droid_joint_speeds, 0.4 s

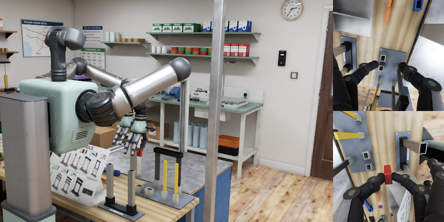R joints 121 32 -118 127 -66 17 1, 409 -138 305, -5 0 -100, -100 0 5, 8, tips 0 -14 144, 23 78 145, 0 11 145, -23 78 145. L joints 113 12 -122 92 -63 24 -5, 541 59 276, -5 -1 -100, 99 13 -5, 37, tips 0 28 145, 23 -100 132, 0 -27 147, -23 -103 129. Torso joints 814. Base. Camera -787 -1124 814, 81 56 -20, 57 -82 2

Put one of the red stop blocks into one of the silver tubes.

[-0.08, -0.42, 0.31, 0.30, 0.09, -0.07, 0.77, 1.00, 0.000, 0.000, 0.000, 0.000, 0.000, 0.000, 0.000, 0.000, 0.000, 0.000, 0.000, 0.000, -0.16, 0.24, -0.19, -0.27, 0.05, -0.08, -0.41, 0.70, 0.000, 0.000, 0.000, 0.000, 0.000, 0.000, 0.000, 0.000, 0.000, 0.000, 0.000, 0.000, -0.007, 0.000, 0.000, 0.000]
